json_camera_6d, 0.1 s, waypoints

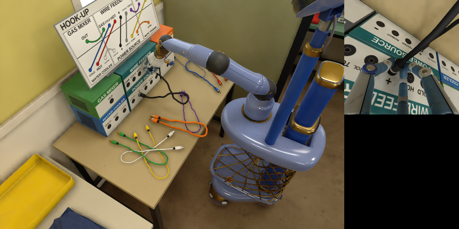R -130 -256 1406, -40 40 83, -49 67 -56, 13, tips 0 -24 150, 5 9 147, -4 8 145. Base. Camera 1911, -4 -64 -76
{"arm": {"position": [-0.130, -0.256, 1.406], "rotation": [0.772, 0.631, 0.075, -0.491, 0.667, -0.560], "gripper": 0.013, "thumb": [0.000, -0.024, 0.150], "index": [0.005, 0.009, 0.147], "middle": [-0.004, 0.008, 0.145]}, "base": [0.000, 0.000, 0.000]}

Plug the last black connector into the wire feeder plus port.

{"arm": {"position": [-0.132, -0.258, 1.406], "rotation": [0.718, 0.672, 0.179, -0.490, 0.671, -0.556], "gripper": 0.042, "thumb": [0.000, 0.018, 0.124], "index": [-0.030, -0.022, 0.103], "middle": [0.028, -0.016, 0.111]}, "base": [0.000, 0.000, 0.000]}
